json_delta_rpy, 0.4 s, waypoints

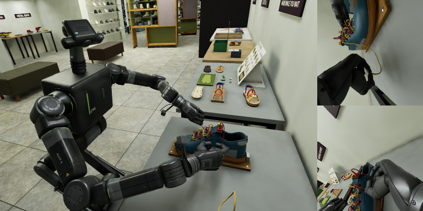R 656 -81 137, 1 98 -18, 100 -1 0, 4, tips 17 33 106, 18 61 108, 7 43 74, -10 41 66, -22 39 60. L 582 183 50, 65 41 -65, -54 84 -1, 0, tips 17 -37 106, 19 -52 108, 6 -45 65, -10 -42 58, -22 -41 53. Base. Camera 668 -660 607, -31 82 -47, 94 32 -6

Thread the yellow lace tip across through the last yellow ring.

{"right": {"position": {"x": 0.1, "y": 0.4, "z": 0.1}, "grip": 0.04, "thumb": {"thumb_x": -0.1, "thumb_y": 0.2, "thumb_z": 0.0}, "index": {"index_x": -0.2, "index_y": 0.2, "index_z": 0.2}, "middle": {"middle_x": 0.0, "middle_y": 0.2, "middle_z": -0.7}, "ring": {"ring_x": 0.0, "ring_y": 0.0, "ring_z": 0.1}, "little": {"little_x": 0.2, "little_y": 0.0, "little_z": 0.0}}, "left": {"position": {"x": -43.2, "y": -28.2, "z": -30.5}, "rotation": {"roll": -0.1, "pitch": 0.0, "yaw": 0.0}, "thumb": {"thumb_x": 0.8, "thumb_y": -3.2, "thumb_z": -1.2}, "index": {"index_x": 1.1, "index_y": 4.2, "index_z": -2.0}, "middle": {"middle_x": -0.1, "middle_y": 0.1, "middle_z": -1.0}, "little": {"little_x": 0.7, "little_y": -0.5, "little_z": -0.8}}, "base": {"forward": -0.2, "left": -0.4, "turn_left": 0.0}}
